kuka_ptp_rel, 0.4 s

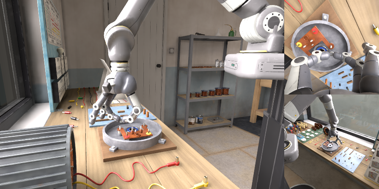R joints -13 46 18 103 -33 40 42, 544 245 59, 0 0 -100, 99 -13 0, 7, tips 0 -17 158, 30 101 173, 0 14 160, -30 100 174. Torso joints 901. Base. Camera 339 792 286, 23 -95 -22, -97 -23 0

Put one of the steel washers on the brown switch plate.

PTP_REL {A1 -1.28, A2 0.68, A3 0.25, A4 -1.41, A5 -0.70, A6 1.14, A7 -1.19}
GRIP(0.0)
